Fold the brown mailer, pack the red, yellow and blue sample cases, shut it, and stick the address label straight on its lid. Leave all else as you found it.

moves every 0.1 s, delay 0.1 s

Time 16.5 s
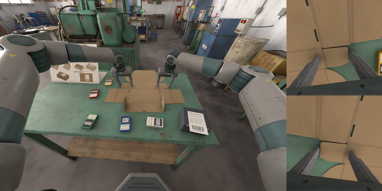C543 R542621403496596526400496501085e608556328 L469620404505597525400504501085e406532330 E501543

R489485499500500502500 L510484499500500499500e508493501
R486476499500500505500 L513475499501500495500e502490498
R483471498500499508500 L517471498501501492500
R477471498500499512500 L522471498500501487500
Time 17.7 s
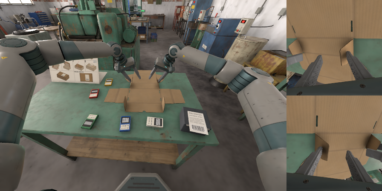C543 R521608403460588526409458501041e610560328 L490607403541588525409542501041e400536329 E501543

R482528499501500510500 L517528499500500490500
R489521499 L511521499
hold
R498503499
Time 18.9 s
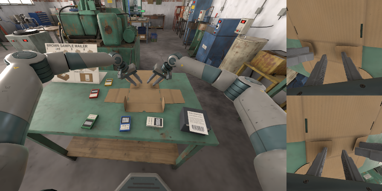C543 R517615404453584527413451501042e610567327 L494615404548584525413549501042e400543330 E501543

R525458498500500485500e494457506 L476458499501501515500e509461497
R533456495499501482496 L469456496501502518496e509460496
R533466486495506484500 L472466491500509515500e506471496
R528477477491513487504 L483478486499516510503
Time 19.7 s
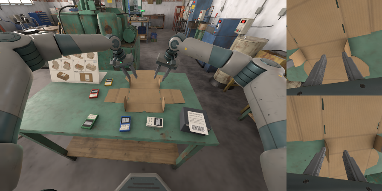C543 R531599395479596520405475520049e610548327 L484599398532593517407529521045e401529328 E501543

R509497465489523497500 L515502482502526499500
R506498466491524498506 L518505483504525499506
R503499467493524498500 L520508483506525499500e505514505
R501500468494525498505 L522508484507525498506e506512505
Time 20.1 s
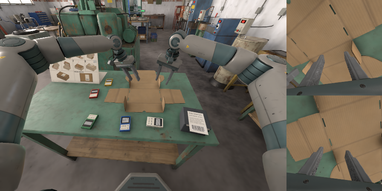C543 R534598384487598512413482547062e611545326 L489600393536593509416528547057e402533329 E501543

R500501469495525498500 L523509485507525498500
R499501470495525499505 L523509485507525497506
R499501470496525499500 L524509485507524497500
R500501470496525499504 L523510485507524498505
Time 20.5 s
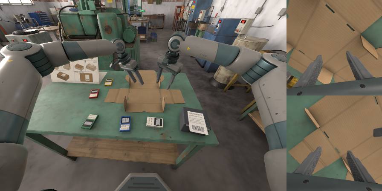C543 R534598373492599509432488573072e613543325 L497603388541591504436525573069e404538331 E501543

R499501470496525499500 L524510486508524498500
R499501470495525499505 L524511487508524498504e514514507
R499502470495525499500 L525512488509524498500
R499502470495525498504 L526512488510523498503
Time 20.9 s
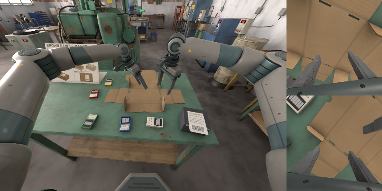C543 R534599364495600507455492589081e614542324 L505607384543590501459519589078e407543333 E501543

R499502469496525498500e501496499 L526513489511523498500
R499501470496525498510e500493499 L527513489511523497503
R499501470496525499500 L527513490511523497500
R499501471496524499500 L526513491511521498500
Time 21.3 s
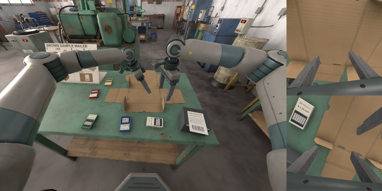C543 R534600355499600504479496598095e614541324 L512611381545589500481510598084e410546334 E501543

R499501479497517499500 L518509493508515499500
hold
L503501498502503499500
hold
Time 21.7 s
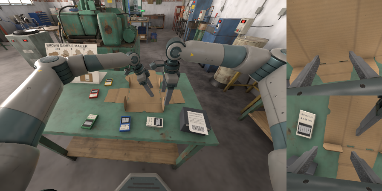C543 R534600348500600500500500600095e615539324 L519615378546589499501500600084e414550336 E501543

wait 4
L499498499
hold
hold
hold
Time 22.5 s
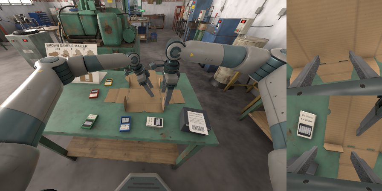C543 R534600348500600500501500600095e615539324 L519614378547588500501500600084e414550336 E501543

hold
R500513499 L500507499
R501526499 L500515499
R501538499 L500520499e503510501
R502539500500501500497 L500519500
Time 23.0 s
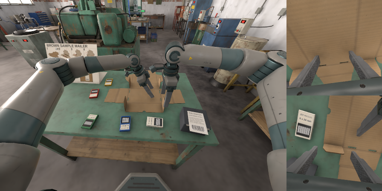C543 R534607348500600500501500600095e615543324 L519618379547588500501500600084e414552336 E501543

R501534500 L500512499
R501524502
R501509505
R501495509500500500496
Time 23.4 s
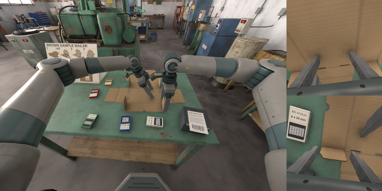C543 R535615349500600500501500600092e615549325 L519619379548588499501500600084e414552336 E501543

R501484511
R500479513
R500477517e495486502
R500476522e495486502
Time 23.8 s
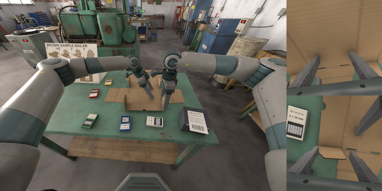C543 R535610353500600499501501600089e614546325 L519619379548588499501500600084e414552336 E501543

R500478527e493488503
R501482530e491492504
R501486532502500500500e489494505
R501489534e489496505
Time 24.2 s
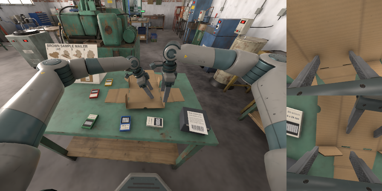C543 R535605359500600498501502600089e612544326 L519619380548588500501500600084e414552336 E501543

R501495536e487498506
R501500536
R501505533
R500510529
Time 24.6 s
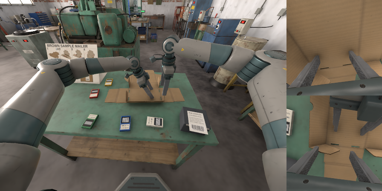C543 R535602371500600497501503600089e607542329 L519619380548588500501500600084e415552337 E501543

R500514524
R499516519
R499515512
R500513506
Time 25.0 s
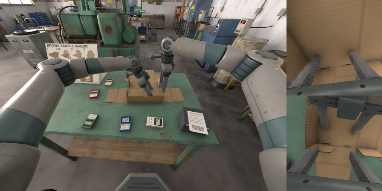C543 R535603378500600498501502600088e604543330 L519619380548588500501500600084e415552337 E501543

hold
hold
hold
L493486496
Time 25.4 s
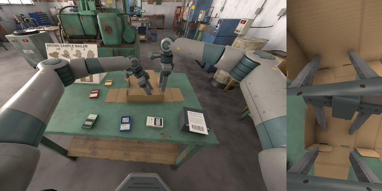C543 R535603379500600498501502600088e603543330 L519619380548588500501500600084e415552337 E501543

L486465494500500501492
L480446486500499502500
L480438476500498503479
L483449461500497503500e476461487
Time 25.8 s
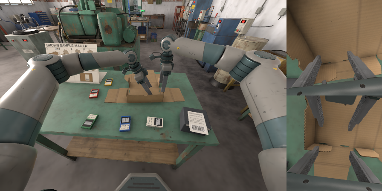C543 R535603379500600498501502600088e603543330 L515609377547588500500500600063e411548335 E501543

L488465452500497503486
L494492454
L501515463500499501490
L506533478
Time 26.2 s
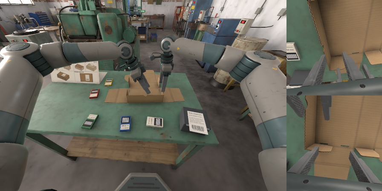C543 R535604379500600498501502600088e603543330 L511600362544590502497499600038e403537331 E501543

L508540489
L507530496
L504517498
hold
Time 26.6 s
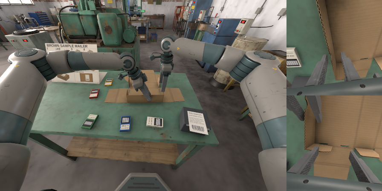C543 R535604379500600498501502600088e603543330 L513610359544590502497499600038e404542332 E501543

L500501499500501500494
L500500499
hold
hold
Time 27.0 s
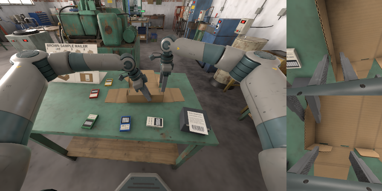C543 R535604379500600498501502600088e603543330 L513611359544590502497499600032e404543332 E501543

hold
L500500499500500500477
hold
hold
hold
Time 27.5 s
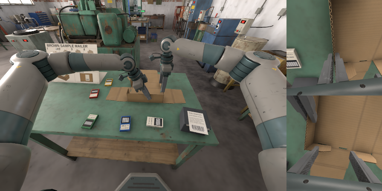C543 R535604379500600498501502600088e603543330 L513611359544590502497499600007e404543332 E501543

L500499499500500500493
hold
hold
hold
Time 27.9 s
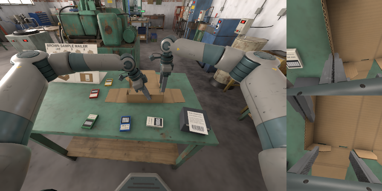C543 R535604379500600498501502600088e603543330 L513611358544590500499500600003e403543332 E501543

hold
hold
R500492510504500500500 L500500503
R500479523506499500500 L500502503
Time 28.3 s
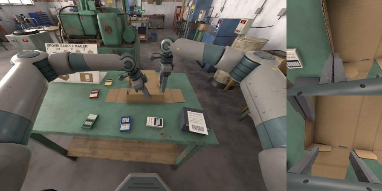C543 R535604379500600498501502600088e603543330 L513611358544590500499501600003e404543332 E501543

R499475543510498500500 L500503502
R498479556513497500503 L500504499500499500500
R498491563515497500500
R499501563515497500506
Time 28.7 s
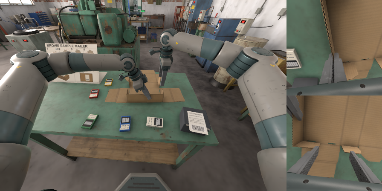C543 R534598395499599510499490599091e598540332 L514611359544590502498499600003e404543332 E501543

R500517546512498500500
R501532526
R502543509
R502546500
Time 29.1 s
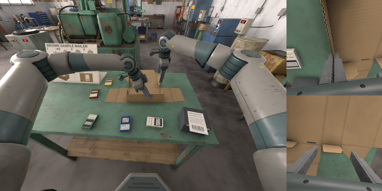C543 R534606407499598520497480598094e595545333 L514611359544590502498499600003e404543332 E501543

R501541497
R500532495500500500496
R501515493498500500500
R501498490496500500500
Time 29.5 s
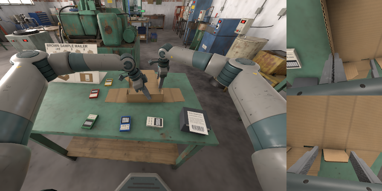C543 R534617406499598520497480598090e596550333 L513611359544590502498499600003e403543332 E501543

R501485488493500500500
R500479487492500500500
R500476484490500500500
R500475481489500499497
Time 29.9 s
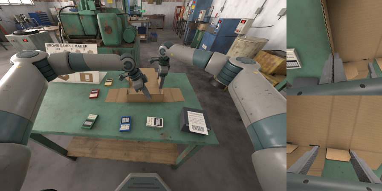C543 R535612402499599512497488599091e595548333 L514611359544590501498499600003e403543332 E501543

R500477476489500499500
R500480472489500499500
R501484468
R502489466495500500496
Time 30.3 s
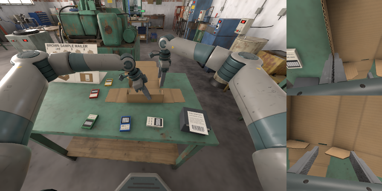C543 R535604395500600503497497600089e595544333 L514611358544590500499500600003e404543332 E501543

R502495464
R501500464497500500491
R501506468
R500512473496500500488e511506496
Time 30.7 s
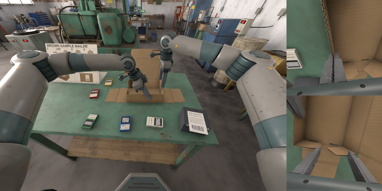C543 R535602385500600503497497600077e601543331 L513611359544590501499500600003e403544332 E501543

R499516478e507507498 Le503500501
R499518483
R499517489
hold
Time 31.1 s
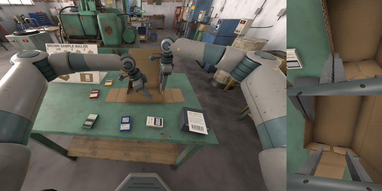C543 R535604380500600502497498600065e604543331 L513611359544590501499499600003e404543333 E501543

hold
hold
hold
L500504502499498500514
hold
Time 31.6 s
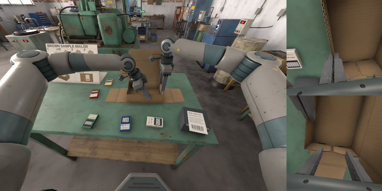C543 R535604380500600502497498600064e604544331 L513611359544590501499499600003e404543333 E501543

hold
hold
L498496500500499501506
L491479500498496505500
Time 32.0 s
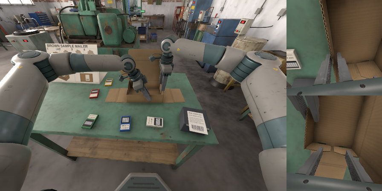C543 R535604380500600501497499600065e604543330 L513612359544590501497500600023e404544332 E501543

L481462501496492510500
L470459502495486512500e498460492
L460468504494482512506e492464489
L453482506494479510500e484474487
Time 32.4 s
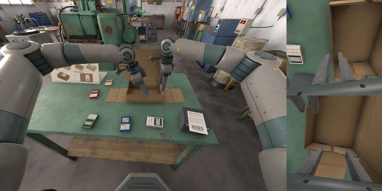C543 R534604380500600501497499600065e604543330 L507602360535594502487503599029e404536331 E501543

L450489507494478509508e481482487
L449492508494478509500e478486486
L449493508494478509508e480489487
L449494508494478508500e482489487
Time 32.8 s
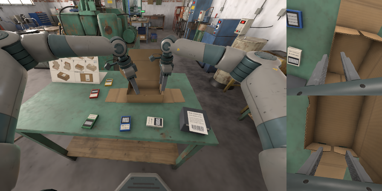C543 R535604380500600501497499600065e604543330 L489598362524597503460508591045e396527326 E501543

L450494508494478508508
L452496509494477506500
L456498511494477504509
L460503512494476501500
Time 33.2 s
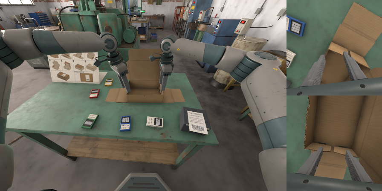C543 R535604380500600501497499600065e604543330 L473596365517599501437510577062e389525321 E501543

L464505514494476499508
L467507514494477497500e482507490
L469508515495477496509
L471508516495477496500
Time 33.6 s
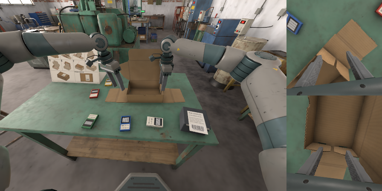C543 R535604380500600501497499600065e604543330 L463598369519598499422516560079e384526318 E501543

L471508516495476496508
L472509516495476496500
L472510515495477495508
L475514512495477495500
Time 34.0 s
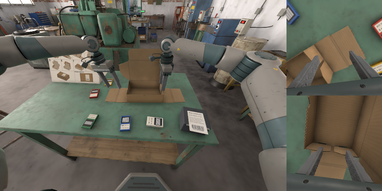C543 R535604380500600501497499600065e604543330 L454600374524597499409523536095e379529315 E501543

L478519509494477494506
L484526506494477494500e487515493
L488528504494479493500
L494522501496485495500
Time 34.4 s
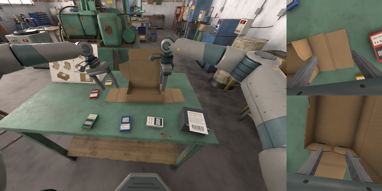C543 R535604380500600501497499600065e604543330 L447607377531595500405531510101e374534312 E501543

R501513498 L497513500
L500504500499497499500
hold
hold
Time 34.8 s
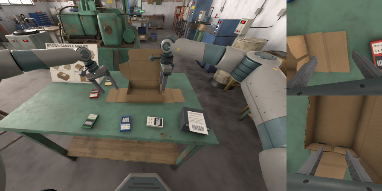C543 R535604379500600501497499600065e604543330 L445612377534594500406534499101e371537311 E501543

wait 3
L502500500
hold
hold
L502500500
hold
hold
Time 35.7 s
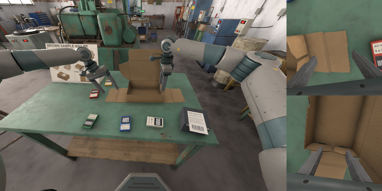C543 R535604379500600501497499600065e604543330 L446612377534594500406534499101e371537311 E501543

hold
R504513498 L502503501500500498500
R507513498 L503506501500500497500
R510513498 L504508501500500495500
R511513499 L506508501500500495500
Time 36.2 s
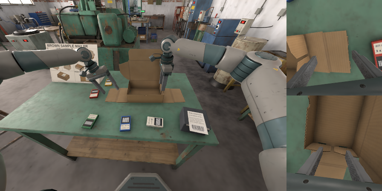C543 R535604379500600501497499600065e605543330 L446613378536593500407536499101e371539311 E501543

R510513499 L511505501500500496500
L515501501500500497500
R503513499 L515492500500500496500
R499513498 L513485500500500495500
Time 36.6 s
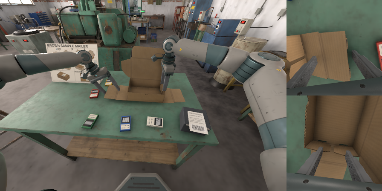C543 R538604379500600501497499600065e607544329 L449614378540591500409540499101e371541311 E501543

R497512498 L512481500500500494500
R496512498 L514481500500500495500
R496513498 L521488500e507494505
R498513499 L527496500500500499491
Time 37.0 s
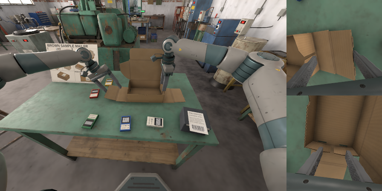C543 R536604379500600501497499600065e606544330 L453609378545589500411545499101e372540311 E501543

R498513499 L529507499500500501500
L529513499500501503480
L525511499500500504500
L524502500500500505493
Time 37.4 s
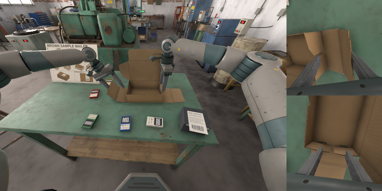C543 R536604380500600501497499600065e605543330 L461611378544590500410544500081e377539316 E501543

L522489500500500504500
L522477500500500504500
R500513498 L522470500500500504500
L524468500500500504500e523476510
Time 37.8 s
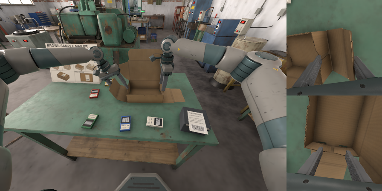C543 R535604380500600501497499600065e604543330 L467608378540592500408540499074e381536318 E501543

L526468500500500504500e525476510
L527469500500500505504e528474510
L529471500501500506500
L532474500501500507500
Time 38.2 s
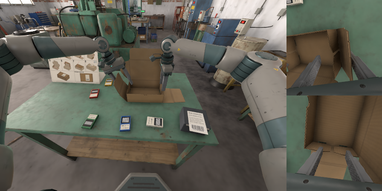C543 R536604379500600501497499600065e604543330 L476597378535594500406535499079e391526322 E501543

L535481500500500508500
L538490500500500507500
L537502500500500507500
L533513500500500507492e541496515
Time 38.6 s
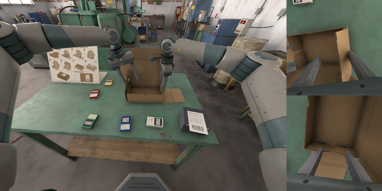C543 R535604379500600501497499600065e604543330 L487591378527596500404527499079e404521327 E501543

L526522500500500506500e533501512
L519526500500500504500
L511522499
hold
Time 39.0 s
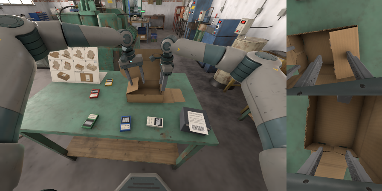C543 R535604379500600501497499600065e604544330 L495596378521598500402521499071e412520330 E501543

hold
hold
hold
L494503500500500502500
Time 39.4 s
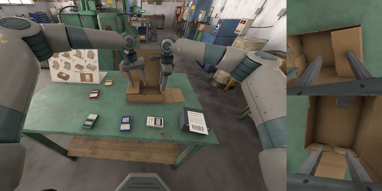C543 R535604379499600501497499600065e605544330 L496599378520598500402520499071e413521331 E501543

L486505500500500505493
L480506500500500508500
L478506500500500511468
L483505500500500514500
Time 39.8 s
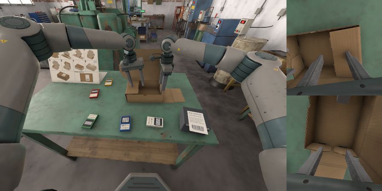C543 R535604379499600501497499600065e604544330 L492600378515599500401515499064e413520330 E501543

L490502500500500518475
L496501500500500521500e546487506
L498500500500500521500e549487505
L492499500500500515500
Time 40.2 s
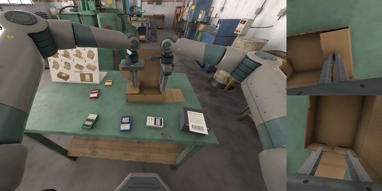C543 R535604379499600501497499600065e604544330 L488601378494600500400494499007e425516332 E501543

L485498500500500508506
L478497500500500502500
L476497500500500499533
L480500500500500494500
